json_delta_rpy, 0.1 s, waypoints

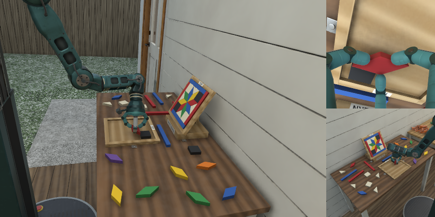R 450 15 861, 0 0 -100, 20 98 0, 39, tips 0 -27 136, 23 13 136, -25 14 136. Base. Camera 226 -930 1431, 33 85 -42, 94 -32 9

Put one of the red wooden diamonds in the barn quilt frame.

{"arm": {"position": {"x": 0.0, "y": 0.0, "z": -12.1}, "rotation": {"roll": -0.1, "pitch": 0.1, "yaw": 0.5}, "grip": 0.16, "thumb": {"thumb_x": 0.0, "thumb_y": 1.2, "thumb_z": -1.1}, "index": {"index_x": -3.0, "index_y": -2.0, "index_z": -1.3}, "middle": {"middle_x": 3.0, "middle_y": -2.0, "middle_z": -1.0}}}
